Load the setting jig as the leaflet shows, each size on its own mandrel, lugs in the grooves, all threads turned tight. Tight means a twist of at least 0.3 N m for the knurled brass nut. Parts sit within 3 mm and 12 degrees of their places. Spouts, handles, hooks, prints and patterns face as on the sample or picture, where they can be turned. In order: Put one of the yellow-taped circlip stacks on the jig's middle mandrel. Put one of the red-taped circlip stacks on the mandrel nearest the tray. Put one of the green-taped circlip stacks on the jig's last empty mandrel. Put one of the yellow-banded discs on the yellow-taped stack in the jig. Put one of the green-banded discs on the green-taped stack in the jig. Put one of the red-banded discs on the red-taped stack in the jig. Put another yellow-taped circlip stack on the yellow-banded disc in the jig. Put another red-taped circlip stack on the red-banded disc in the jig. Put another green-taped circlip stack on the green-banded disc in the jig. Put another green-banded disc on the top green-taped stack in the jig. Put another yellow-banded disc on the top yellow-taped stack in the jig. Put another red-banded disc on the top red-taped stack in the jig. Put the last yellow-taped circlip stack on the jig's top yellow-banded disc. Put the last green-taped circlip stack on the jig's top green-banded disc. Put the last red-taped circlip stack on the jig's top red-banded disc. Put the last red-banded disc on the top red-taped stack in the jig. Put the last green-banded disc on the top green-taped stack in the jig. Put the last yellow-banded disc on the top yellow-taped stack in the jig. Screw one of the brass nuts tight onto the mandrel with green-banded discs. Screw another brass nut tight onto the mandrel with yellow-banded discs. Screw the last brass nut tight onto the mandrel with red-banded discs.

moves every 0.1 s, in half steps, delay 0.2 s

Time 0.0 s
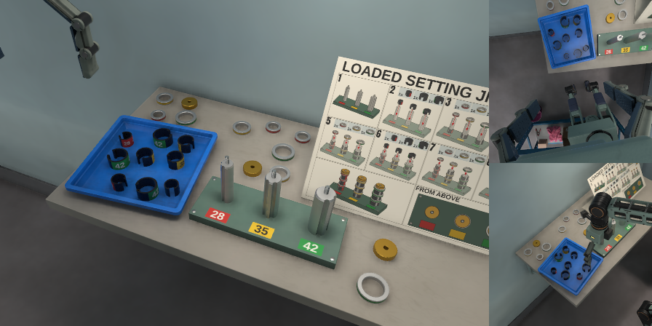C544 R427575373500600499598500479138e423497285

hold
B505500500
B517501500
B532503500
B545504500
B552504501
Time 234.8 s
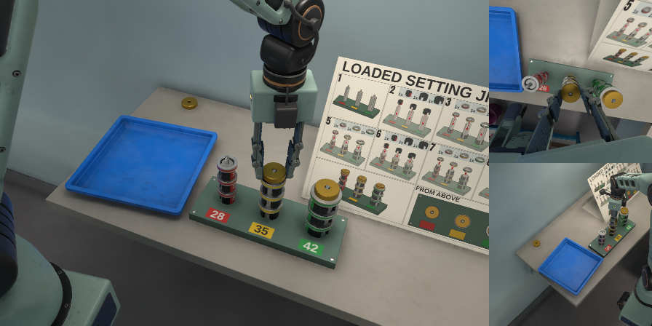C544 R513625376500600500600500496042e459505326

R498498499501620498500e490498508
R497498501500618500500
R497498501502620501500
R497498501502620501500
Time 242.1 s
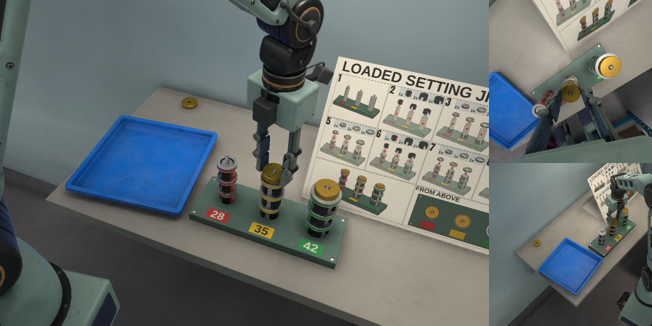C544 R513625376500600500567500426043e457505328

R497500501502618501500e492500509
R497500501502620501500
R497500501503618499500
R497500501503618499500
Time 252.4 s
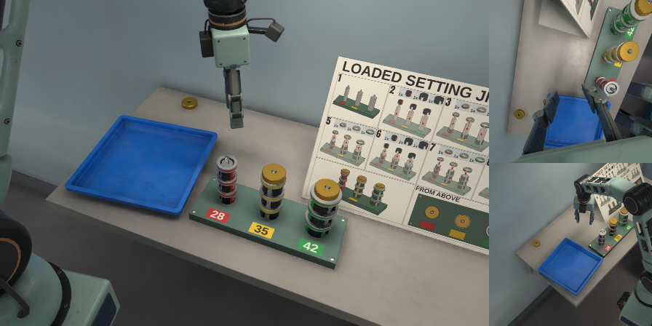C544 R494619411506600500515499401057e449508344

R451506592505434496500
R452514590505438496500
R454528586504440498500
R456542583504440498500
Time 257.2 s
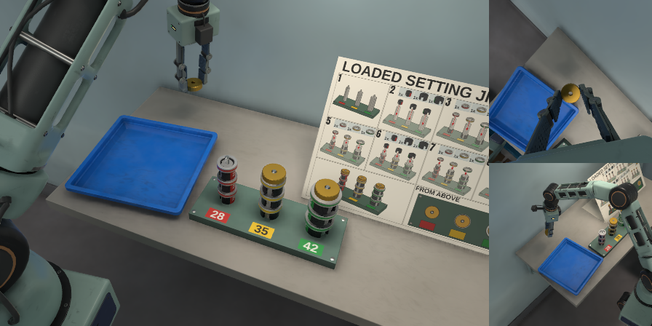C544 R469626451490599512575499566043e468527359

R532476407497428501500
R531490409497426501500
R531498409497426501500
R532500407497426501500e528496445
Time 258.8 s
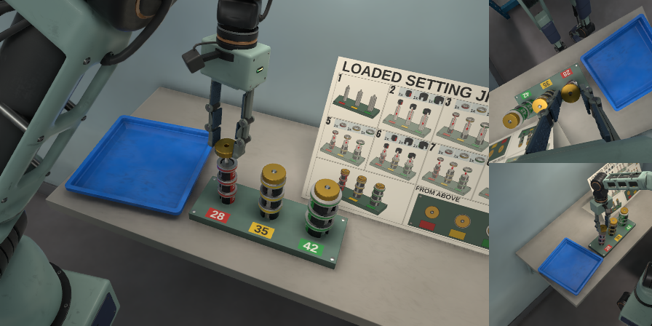C544 R492617385491599487417500556043e479515314

R500504500
R500502500
hold
hold
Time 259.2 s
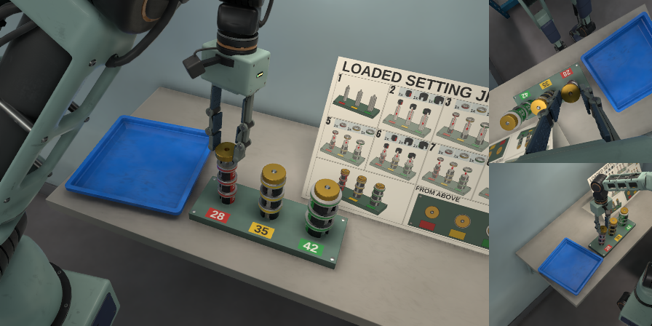C544 R492619385491599487417500556043e480515315

R500504500
R500508500
R500508500
R500508500
R500508500
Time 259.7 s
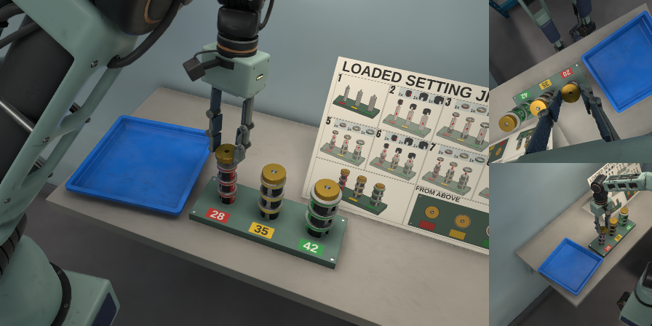C544 R492620385491599487417500556043e480516315

R500508500
R500506500
R500504500
R500502500
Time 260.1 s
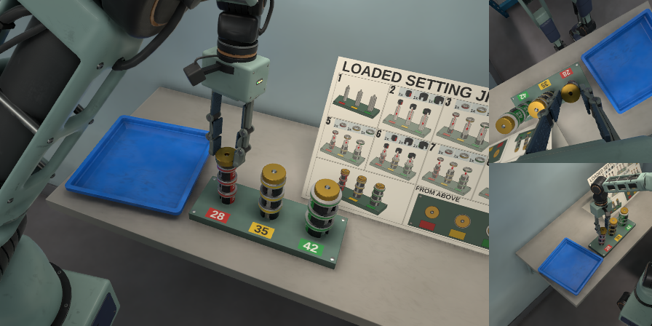C544 R492622385491599487417500556043e481516315

hold
hold
R500504500500500500510
hold
R500502500
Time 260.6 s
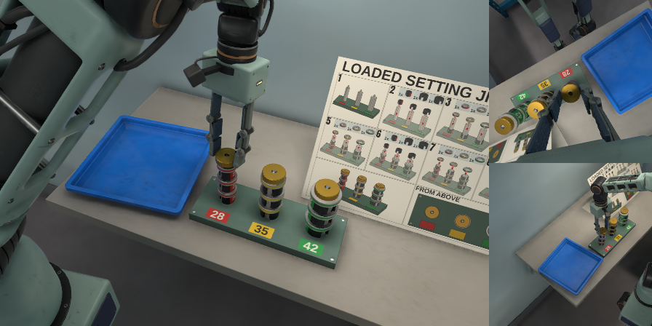C544 R492623385491599487417500556043e481517315

hold
R500500500501500498500
R500500500505500496500e495494488
R498498499509500493500
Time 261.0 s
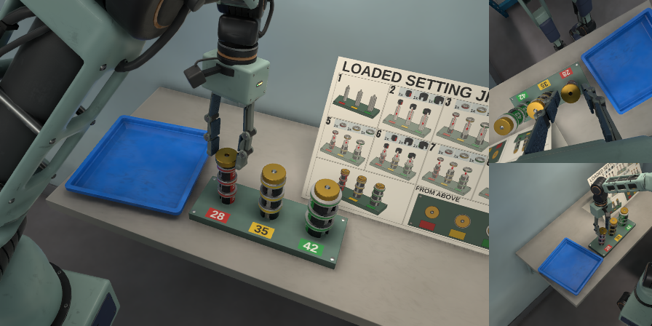C544 R492623385491599487417500556053e482517316

R499498497512500491500
R498500499515500490500
R498500499514500492500
R500500500508500495500
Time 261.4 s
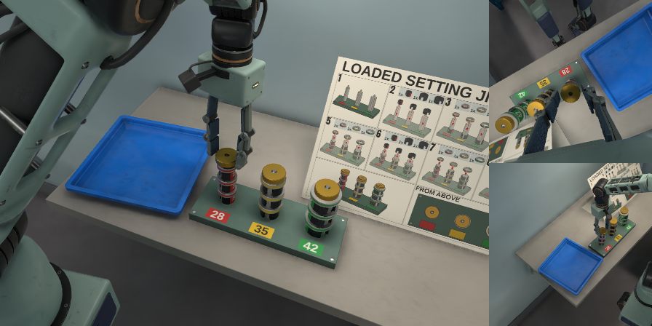C544 R491623385496600493417501556053e479514312

R500500500504500498500
hold
hold
R500500500500500500460
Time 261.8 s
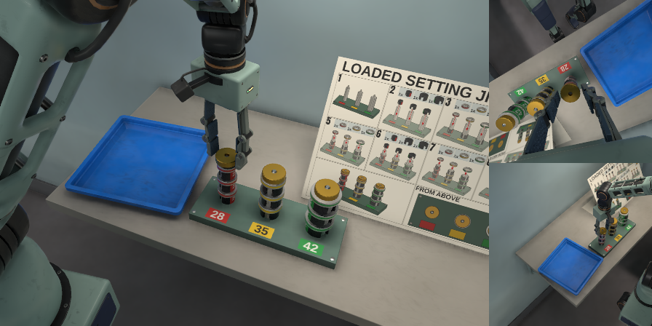C544 R491623385500600500417500556053e475511309

R500500500500500500460
R501500498500500500460
R501500498500500500460
R500500500499500502490
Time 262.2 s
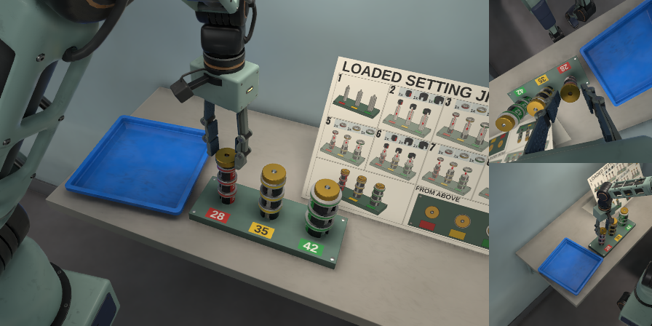C544 R491623385500600500417500556052e474511309

R500500500499500502490
R500500500500500500490
hold
hold
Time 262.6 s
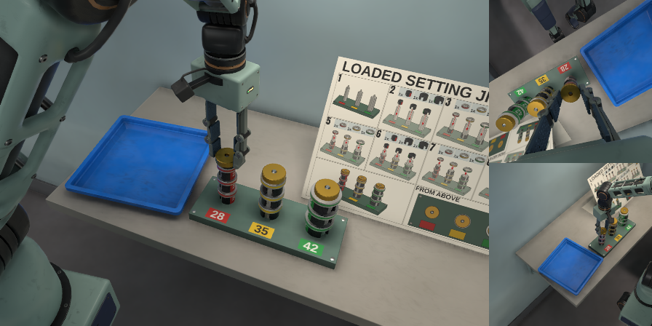C544 R491623384500600500417500556043e475511309

hold
R500500500500550500500
R500502500501600498500
R500502500501616498500
R500502500501618498500
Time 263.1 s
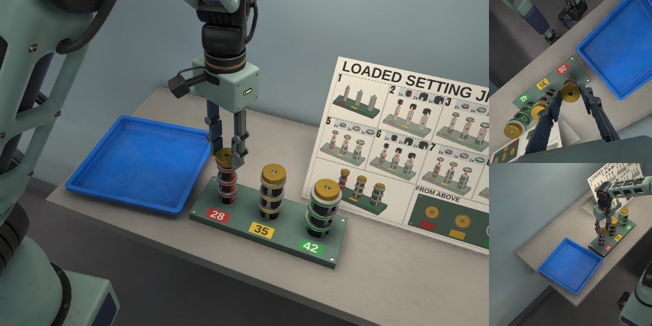C544 R491623384500600500434500575043e473510310

R500502500503620499500
R500502500503620499500
R500502500501620498500
R500502500502618497500e474492513
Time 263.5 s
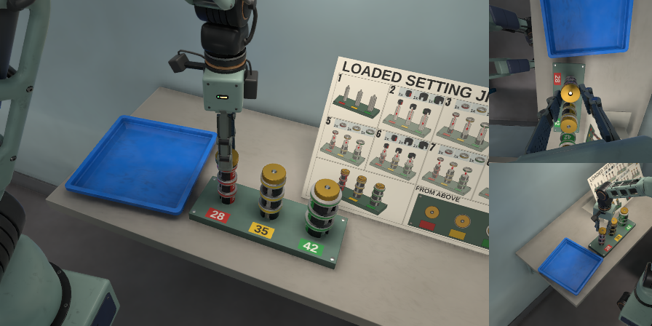C544 R491623384500600499518501598043e464506315

R498502499502618497500
R499502497504618498500
R498502499504618498500
R498502499501618498500
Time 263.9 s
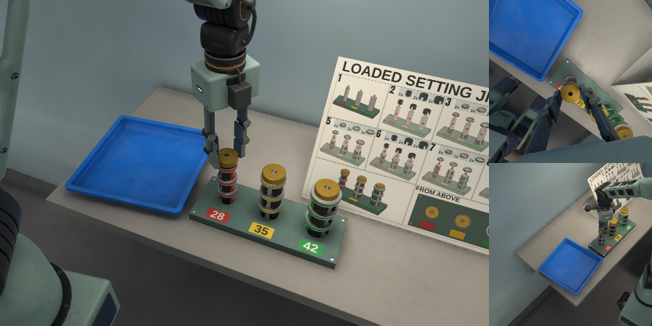C544 R491624384500600499588501548043e459504319

R498502499501618498500
R498502499501618498500
R498502499501620498500
R498502499500620500500
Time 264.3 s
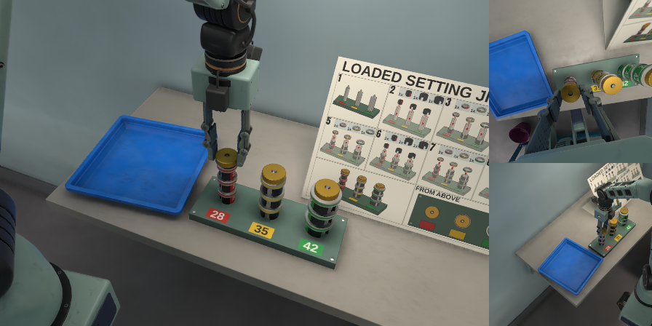C544 R491624384499600500596501472043e454503322

R498502499500618500500
R498502499500618500500
R500502500502620501500e494498506
R500502500502618501500
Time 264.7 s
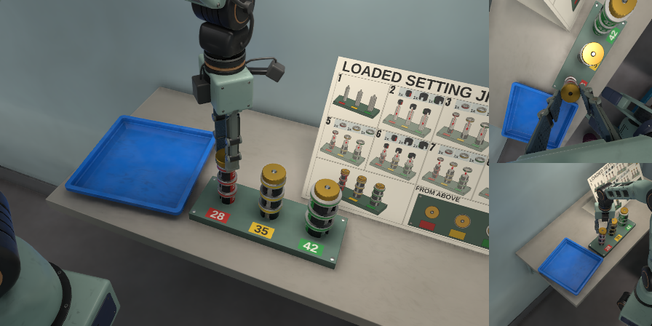C544 R491624384500600500527500404043e451502325

R500502500503618499500
R499502502503618499500
R500502500503620499500
R500502500503618499500
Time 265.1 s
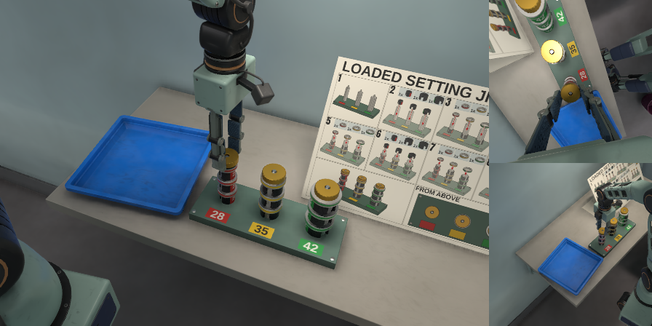C544 R491624384500600499451499413043e449502327

R500502500503618499500
R500502500503614499500
R500502500501590498500
R500502500501564498500e498500499
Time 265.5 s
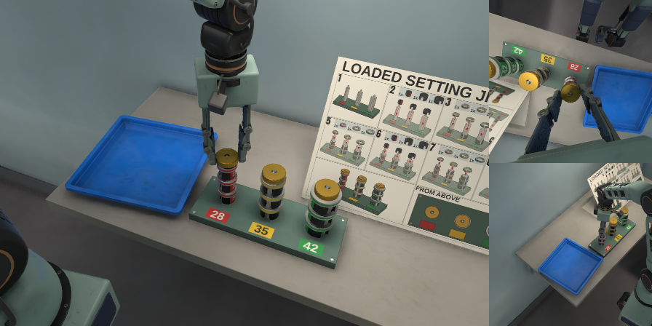C544 R491624384499600500400499495043e447502329

R500502500501552498500
R500502500501550498500
R500502500500544500510e487500511
R500502500500524500509
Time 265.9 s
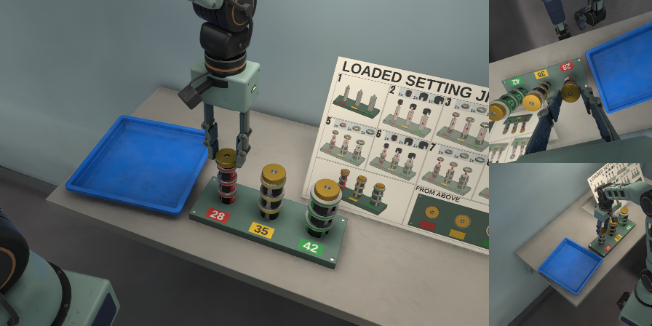C544 R491624384500600500410500543043e446502329

hold
hold
R500498500500484500500
R499498502498440499500
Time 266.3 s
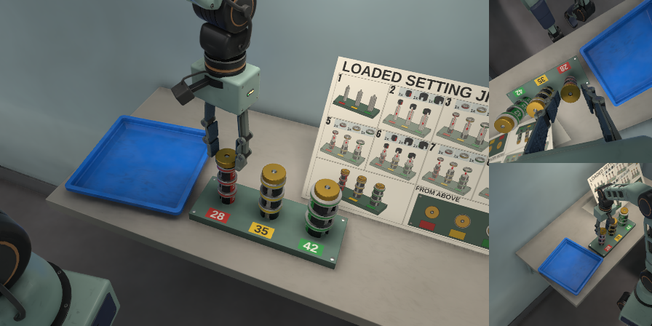C544 R491624384500600500417500556052e444502330

R501498503498400499500
R502498501498384499500
R500498500500380500500
R498500499500382500500
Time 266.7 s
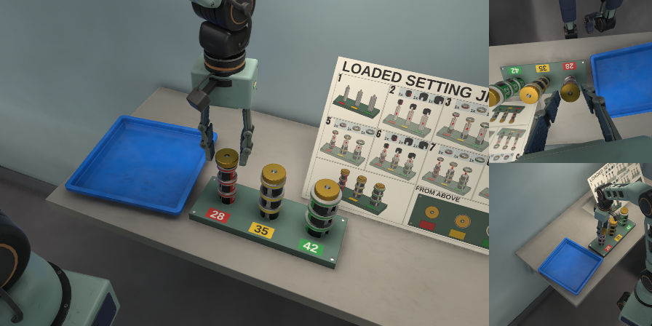C544 R491624384500600499400500507052e445502330

R500500500500380500500
R500500500498380499500
R500500500498380499500
R498500499498380499500
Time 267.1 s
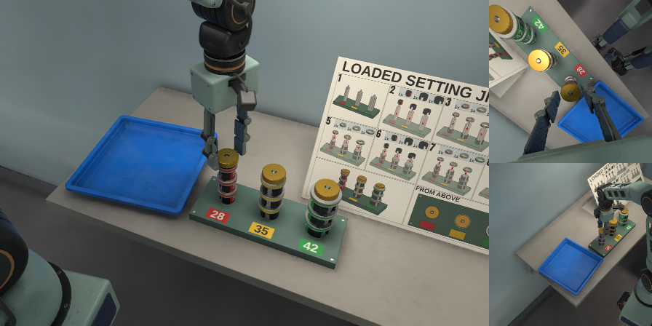C544 R491624384500600500432500427052e446502328

R500500500500384500500e516500489
R500500500499382502500
R501500498498382499500
R500500500498382499500
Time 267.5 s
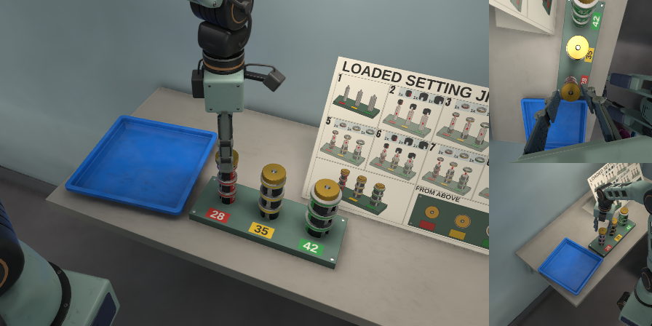C544 R491624384500600500515500401052e448502326

R500500500498382499500
R500502500497382501500
R501502498497380501500
R500500500500382500500e518504485
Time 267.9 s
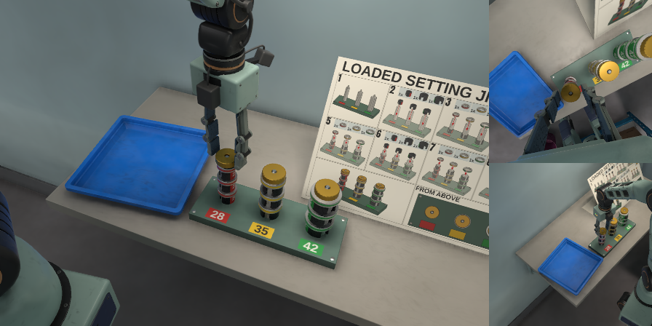C544 R491624384500600500587500450052e451502325

R500498500500382500500
R501498498498382499500
R502500501498380499500
R500502500497380501500
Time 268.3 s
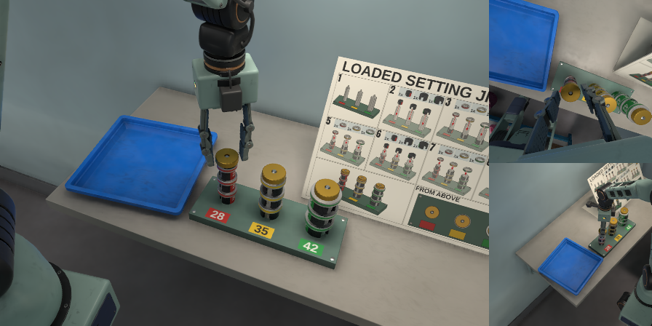C544 R491623384500600500593500536052e454502322

R500500500497382501500
R500500500499382502500e525506482
R500500500499380502500
R502500501500380500500
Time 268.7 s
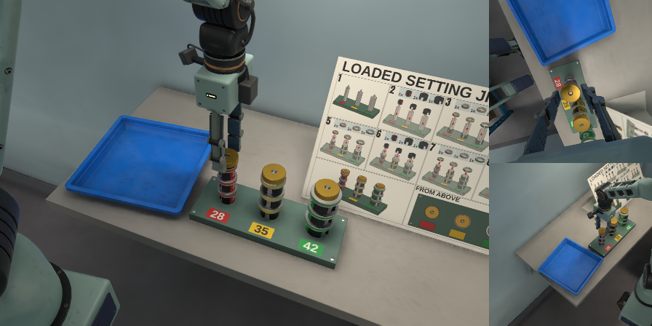C544 R491623384500600499530500595052e457503320

R501500503500382500500
R500500500498382499500e534514478
R500500500498398499460
R500500500499440502460
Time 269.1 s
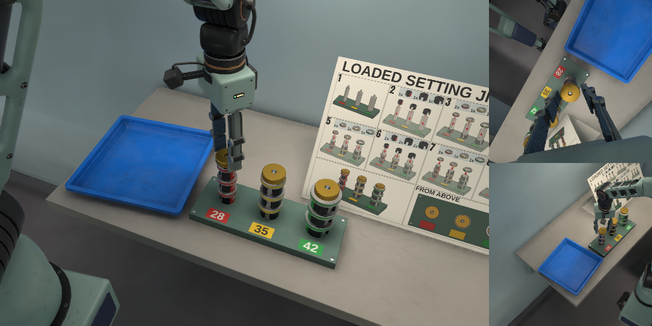C544 R491623385500600500444500583052e463505316

R500500500499480502460
R500500500500498500460
R500500500500502500490
R500500500500502500490
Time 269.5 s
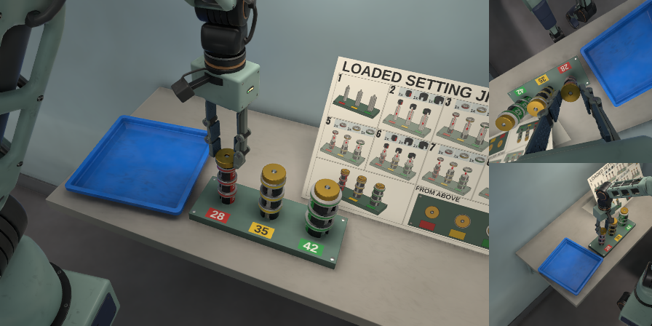C544 R491623385500600499417500556044e468507313

R500500500500500500490
hold
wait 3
R500502500501550498500
R500502500503600499500
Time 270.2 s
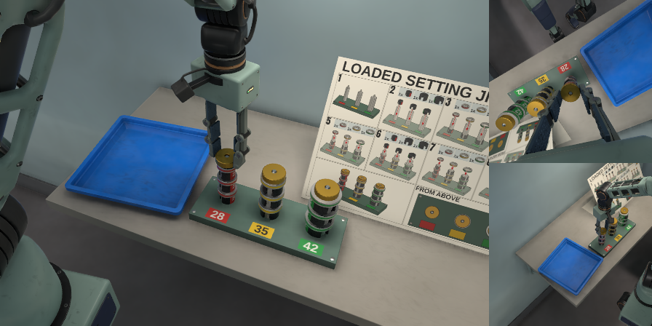C544 R491623385500600500417500556043e468507313

R500504500503618499500
R500504500502618501500
R500502500502620501500
R500502500503618499500
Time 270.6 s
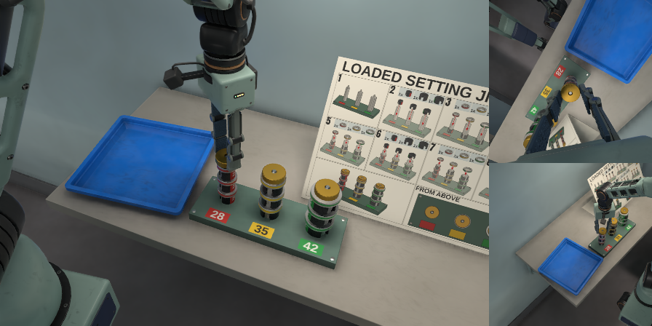C544 R491623384500600500452500588043e462505316

R498502499503618499500
R498502499503620499500
R498502499503620499500
R498502499504618498500
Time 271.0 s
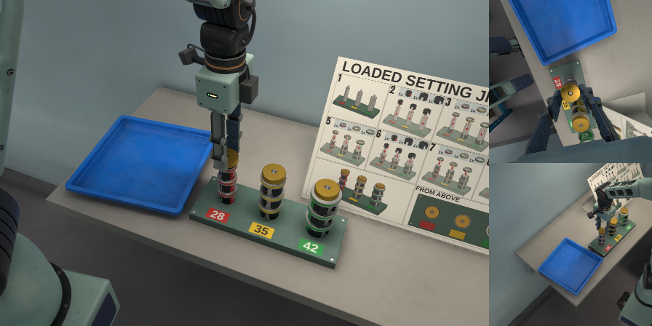C544 R491624384500600499549501587043e457503320

R498502499502618497500
R498502499501618498500
R500502500501618498500
R500502500501618498500
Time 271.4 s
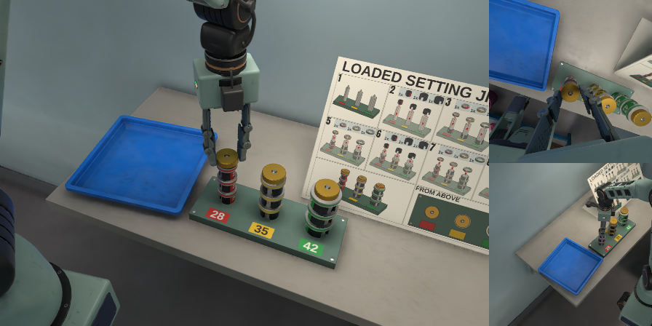C544 R491624384499600499599501516043e453503323

R500502500501618498500e491498504
R500502500501620498500
R500502500501618498500
R500502500501620498500
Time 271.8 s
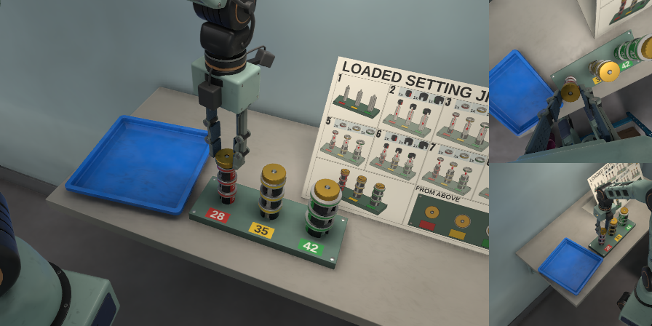C544 R491624384499600500574500433043e451502325

R500502500502618501500
R500502500502618501500
R500502500503618499500
R500502500503620499500
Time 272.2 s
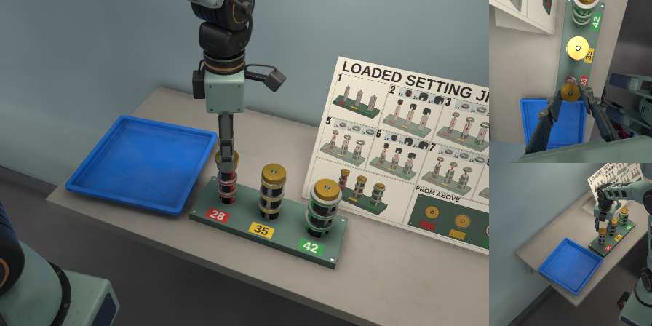C544 R491624384500600499494499400043e448502327

R500502500503620499500
R500502500503618499500
R500502500503618499500
R500502500503620499500
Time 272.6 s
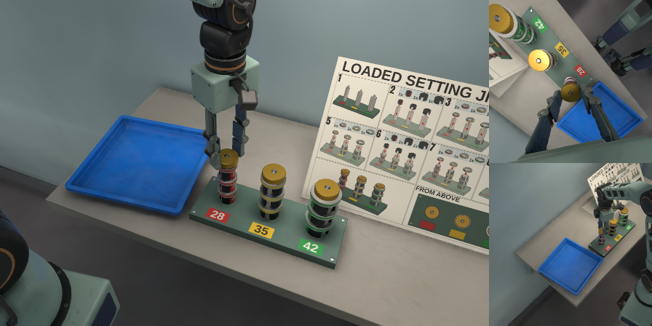C544 R491624384500600499418499443043e446502329

R500502500501618498500e495500501
R500502500501612498510
R500502500501568498509
R500502500500524500500
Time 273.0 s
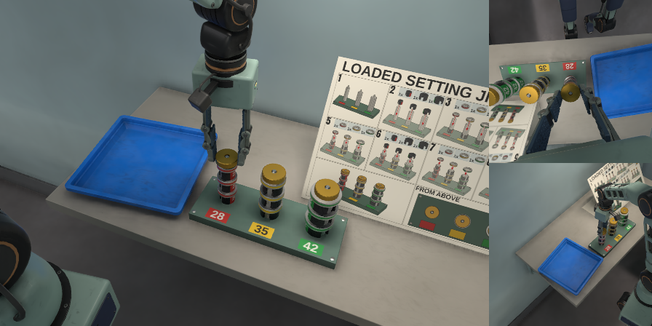C544 R491624384500600500402500517043e444502330

R500500500500504500500
R500500500500492500500
R500500500498450499500
R500500500498406499500
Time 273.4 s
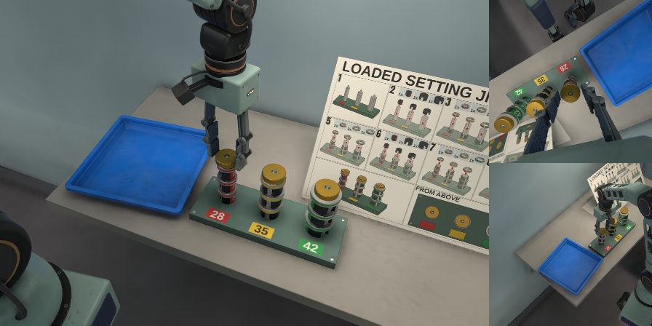C544 R491624384500600500417500556052e444502331

R500500500500384500500
R500500500500382500500
R500500500498382499500
R500500500498382499500
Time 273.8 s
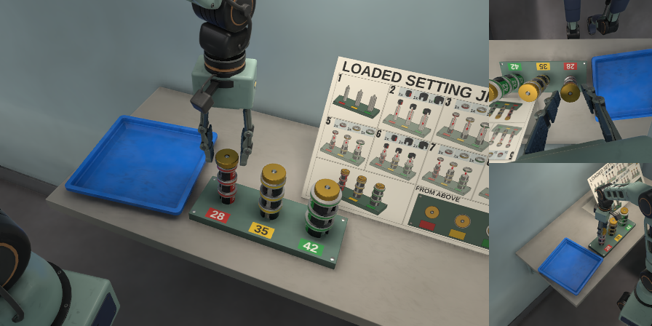C544 R491624384500600500400500500052e445502330

R500500500500380500500
R500500500500380500500
R500500500498382499500e514500488
R500500500498380499500
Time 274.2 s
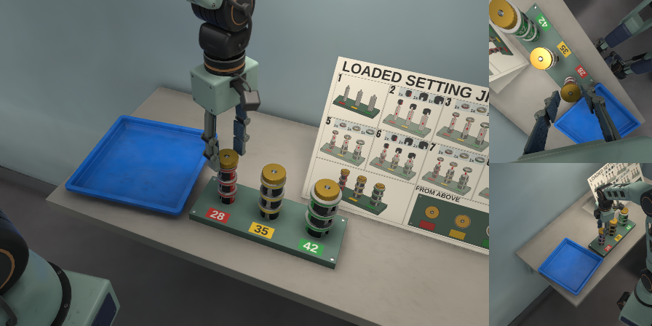C544 R491624384500600500437500422052e447502328

R501500498497382501500
R498500499497382501500
R500500500500382500500
R500500500500380500500
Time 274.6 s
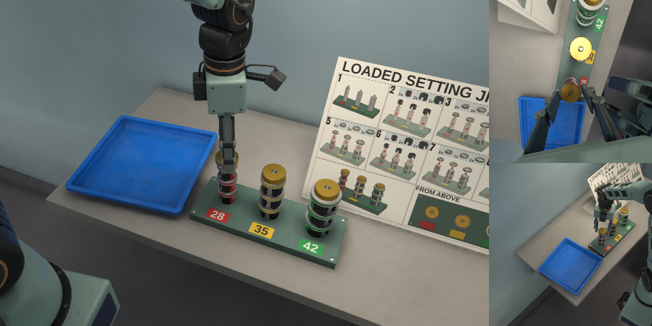C544 R491624384500600500521500402052e449502326

R500500500498382499500
R500500500497380501500e518502490
R501500498497382501500
R501500498500382500500
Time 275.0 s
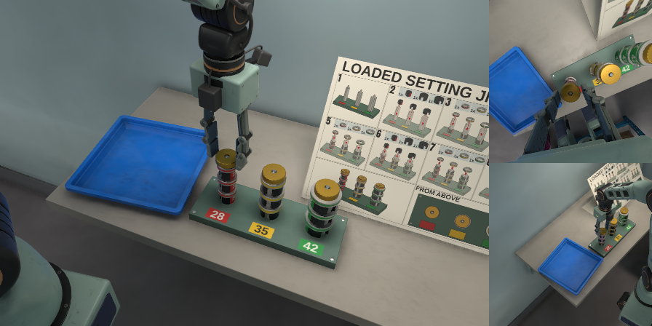C544 R491624384501600500590500456052e451502325

R499500502500380500500
R500500500498382499500
R500502500498384499500e522506487
R500502500497382501500
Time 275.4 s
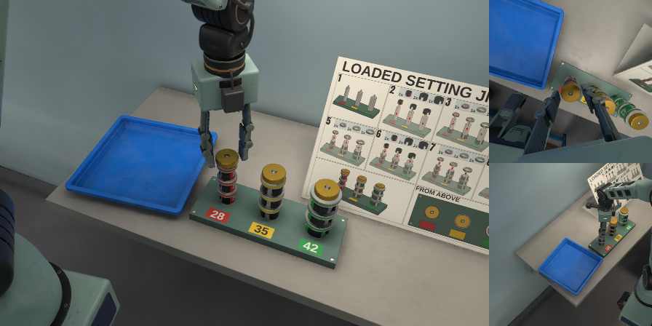C544 R491624384500600500590500543052e454503322

R502500501497382501500
R499500502500380500500
R500500500500382500500
R501500498497382501500e531512479
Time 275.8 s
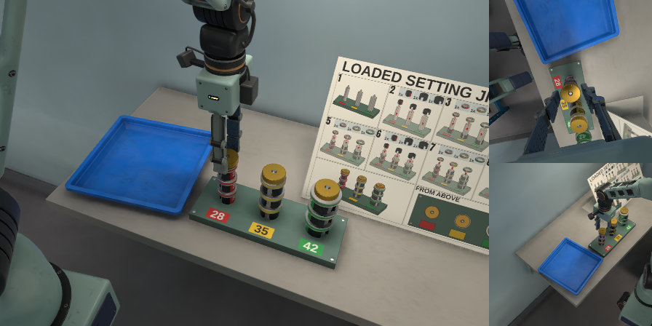C544 R491624384500600499523501597052e459504319

R500500500497382501500
R502500501499388502460
R499500502500432500460
R499500502500476500460
